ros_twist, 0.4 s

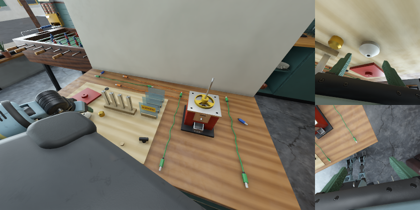R 378 -281 405, -1 1 -100, 0 -100 -1, 110. L 287 605 54, 39 38 -84, -70 72 0, 80. Base. Head 32 45. Camera 155 43 520, 60 37 -71, 53 -85 0

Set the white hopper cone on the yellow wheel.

right_twist: {linear: {x: 0.000, y: 0.000, z: 0.000}, angular: {x: 0.00, y: 0.00, z: 0.00}}
right_gripper: {position: 0.110}
left_twist: {linear: {x: 0.000, y: 0.000, z: -0.064}, angular: {x: 0.00, y: 0.00, z: 0.00}}
left_gripper: {position: 0.080}
cmd_vel: {linear: {x: 0.000, y: 0.000}, angular: {z: 0.000}}
head: {pan: 0.00, tilt: 0.00}
